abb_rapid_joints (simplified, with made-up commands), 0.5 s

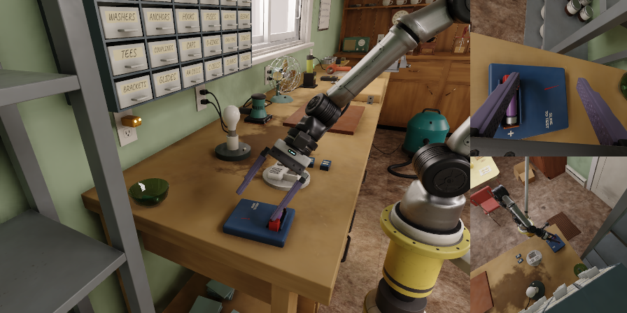R joints 33 -27 56 109 75 29 32, 365 -101 77, 66 13 -74, 61 -67 43, 79. Camera 545 374 429, -24 -87 -43, -96 28 -3
MoveAbsJ [32.7,-26.9,56.2,109.2,75.3,29.1,31.8], v10, fine, tool0;
g_MoveTo 79.2;

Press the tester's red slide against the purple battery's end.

MoveAbsJ [28.3,-26.2,54.5,109.7,75.3,25.7,34.7], v40, fine, tool0;
g_MoveTo 79.8;
